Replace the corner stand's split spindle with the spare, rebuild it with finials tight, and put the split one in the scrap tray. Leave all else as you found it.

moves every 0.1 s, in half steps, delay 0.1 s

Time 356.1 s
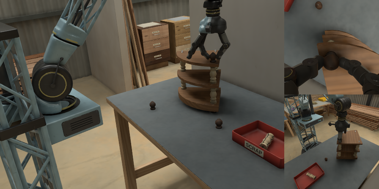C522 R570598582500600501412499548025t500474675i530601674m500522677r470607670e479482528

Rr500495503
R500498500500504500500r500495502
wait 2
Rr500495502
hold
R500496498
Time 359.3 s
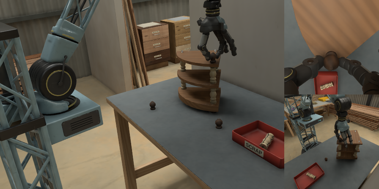C522 R570598582501600500593499537025t500474675i530600675m500522678r470595676e471482545

R500496500500558500500
R500498500500560500500
R500496500500560500500
R500496500500560502500
R498498500500558502500
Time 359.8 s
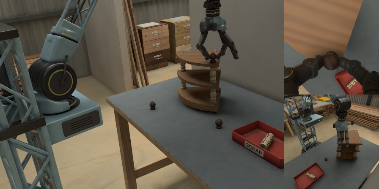C522 R570598582501600501600499491025t500474676i530600675m500522678r470595676e468483551

R498498500500558500500
R498496500500560500500
R500496500500560500500
R500498500500560500500
R500496500500560500500
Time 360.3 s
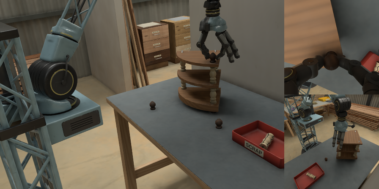C522 R570598582500600501580500439025t500474676i530600675m500522678r470595676e466484555

R500496500500558500500
R500500500500478500500
hold
hold
hold
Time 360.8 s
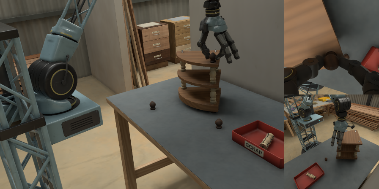C522 R570598582501600501575500434024t500474675i530600675m500522678r470595676e466484556

hold
Rt500511496m500483494
Rt500501500m500499500
Rt500499500m500501500
hold
Rt500499500
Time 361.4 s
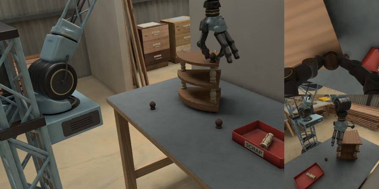C522 R570598582501600501576500434029t500473676i530600675m500524678r470595676e466484556

Rm500500499
Rt500495500i500502499m500504500r500502499
Rt500490500i500513492m500510500r500515492
Ri500514491r500517491
Rt500495500i500514491m500506500r500516490
R500502500t500499500i500512491m500502500r500515489
Rt500501500i500511491r500513490
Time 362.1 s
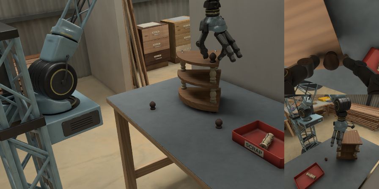C522 R570598582501600501576500435047t500463676i530613667m500533678r470611668e466484556

Ri500508493r500509493
Rr500505496
hold
R500486500i500501499
R500462500r500501499
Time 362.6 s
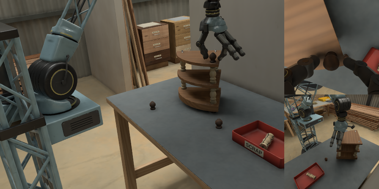C522 R570598582501600501576500435046t500464676i530624658m500534678r470624658e466484556

R492452485500492500500t500502500m500498500
R480462462500476500500t500505499i500497502m500493499r500497502
R467494435500460500500t500502500i500501500m500498500r500501500
R459528418500448500500t500499500m500501500
R457556410500442502500t500498500
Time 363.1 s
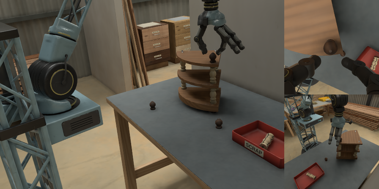C522 R567591575501600501585499447040t500467676i530623658m500530677r470623658e462479549

R459566410500440502500
R465574415500442500500
R474584422500446500500
R489596435498452500500
R507606447498458500500
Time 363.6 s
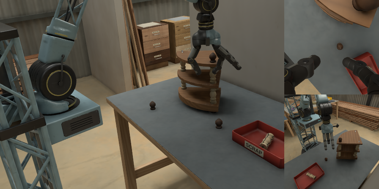C522 R557608554501600501600499494044t500465676i530625657m500532678r470625657e462474538

R520610464500464500500
R532612477500472500500
R541608486500478500500e582560516
R541606490500480500500
R536590494500484498500
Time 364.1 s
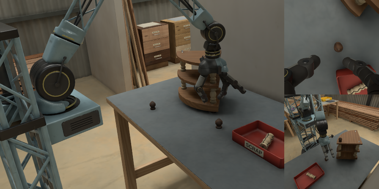C522 R562635545500600501597500524044t500465676i530625657m500532678r470625657e481485538

R525566493500488498500
R516538498
hold
R502504500502498498500
hold
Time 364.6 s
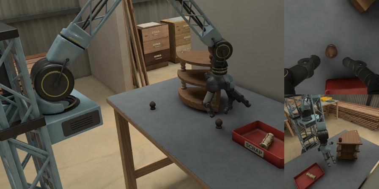C522 R568650544500600500594500533044t500465676i530625657m500533678r470625657e492495539

R500498500500500500500
hold
R500500500
R498504498
R498516500
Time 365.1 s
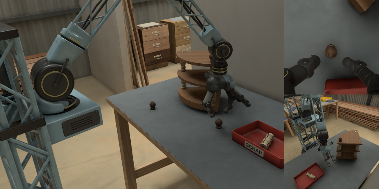C522 R568650544500600500594500533044t500465676i530625657m500533678r470625657e492495539

R498530500t500501500m500499500
R498544500t500502500i500500501m500497500r500499501
R500548500t500508498i500495504m500488497r500495504
R500544500t500501500i500499500m500499500r500499500
R500532500t500506499i500498502m500493499r500497502
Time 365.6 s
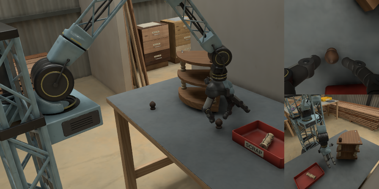C522 R568657544500600500594500533042t500466676i530625656m500531678r470625657e496499540

R500518498t500499501i500505495m500502502r500503498
R500506500500502498500t500503501m500498501
Rt500503501m500497501
R498498500500500500500t500504500
R500498500t500505500m500495500
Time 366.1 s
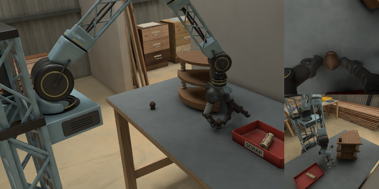C522 R568663544500600500595500532031t500471676i530620661m500525678r470625657e498502540

Rt500504499m500495498
Rt500510497i500502498m500484494r500497503
Rt500517494i500498501m500474489r500493506
Rt500519493i500495504m500472488r500491508
Rt500519493i500495504m500472488r500492506
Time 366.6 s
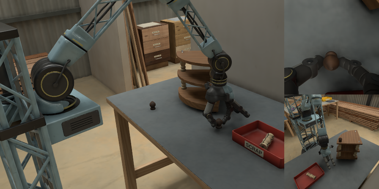C522 R568662544500600500594500533026t500473676i530618663m500523678r470623658e498502540

Ri500496503r500492506
R500488500i500497502r500493505
R500464500
R502434502500494500500
R508408503500486500500i500498501r500501499
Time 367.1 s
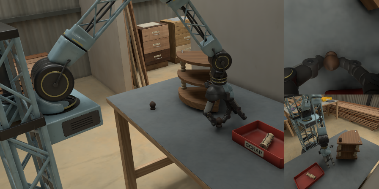C522 R568661544500600500594500533025t500474675i530609669m500522677r470607671e497500540

R519392508500476500500
R529386513500464500500i500497502
R534388517500454500500i500496502
R538390518500450500500
R536390520500450502500
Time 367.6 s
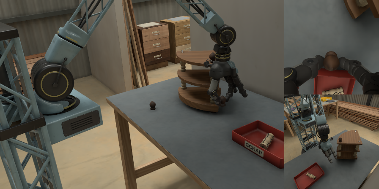C522 R573634546501600500584499555025t500474675i530605672m500522677r470603673e487489534

R534388521500450502500i500497501
R531390527500448500500i500496502e478482486
R526390534500448500500
R518392542500448500500i500495502
R513394547500448500500
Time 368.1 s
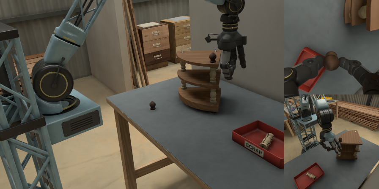C522 R581609551501600501555499583025t500474675i530600674m500522677r470603674e481483529

R506396556500446500500
R499402564500446500500i500498501
R493406571500446500500
R486412576500448502500
R482420584500442502500
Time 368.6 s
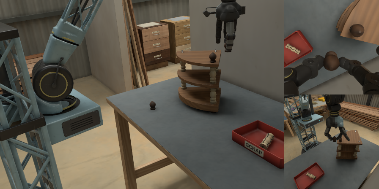C522 R582582565501600501512499599025t500474675i530595676m500522677r470603674e477480528

R485432592500430500500
R487448594500418500500
R491468593500412500500
R497490589500408500500
R501508584500406500500
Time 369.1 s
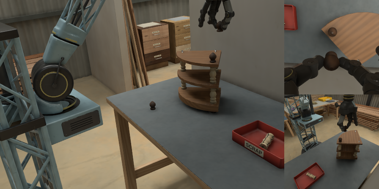C522 R579564589500600500446500584025t500474675i530594677m500522677r470603674e478482533

R504522578500404500500
R505532572502404500500
R509542565502404500500
R508546563502406500500
R510550561500408500500
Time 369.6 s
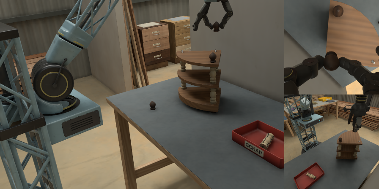C522 R580569608500600500401500517025t500474675i530594677m500522677r470603674e488491538

R510550559500412500500
R509544549502424500500
R506532538502442500500
R504518522502464500500
R501508510
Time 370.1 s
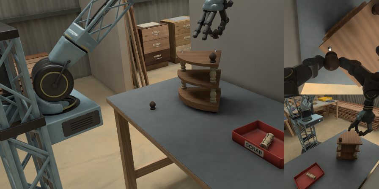C522 R582581621500600500414500449025t500474675i530594677m500522677r470603674e497503544

hold
hold
hold
R498516498500500498500
R498532498
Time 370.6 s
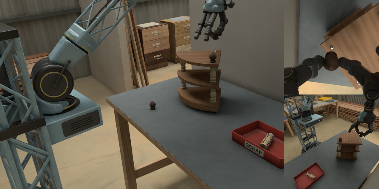C522 R582582622500600501417500444025t500474675i530594677m500522677r470603674e498504544

R498546498
R498550500
R498544498e503504506
R498532500
R498516500
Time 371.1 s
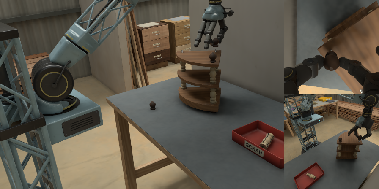C522 R582592622501600500417501444025t500474675i530594677m500522677r470603674e499505544

hold
hold
hold
hold
R502500500
R502502500
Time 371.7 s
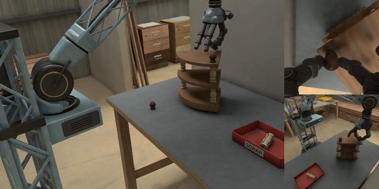C522 R582594622501600500418501443025t500474675i530594677m500522677r470603674e499505544

R502506500
R500510500
R500512500
hold
R500504500
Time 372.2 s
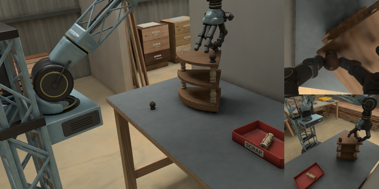C522 R582596622501600500418501443025t500474675i530594677m500522677r470603674e499505545

hold
hold
R500500500500536500500
R500500498500574500500
R500500500500594500500
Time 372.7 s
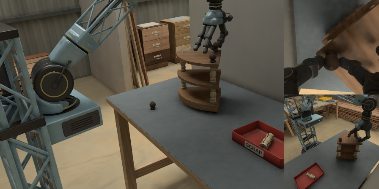C522 R582596622501600500414501450025t500474675i530594677m500522677r470603674e499505545

R500500500500596500500
R500500500500596500500
R500500500500594500500
R500502498500594500500
R500502498500594500500
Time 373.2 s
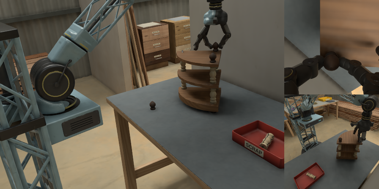C522 R582597622500600501407500537025t500474675i530594677m500522677r470603674e495504550

R498502498500596500500
R498502498498596500500
R498502498498594500500
R500504500500594500500
R498504498500594500500
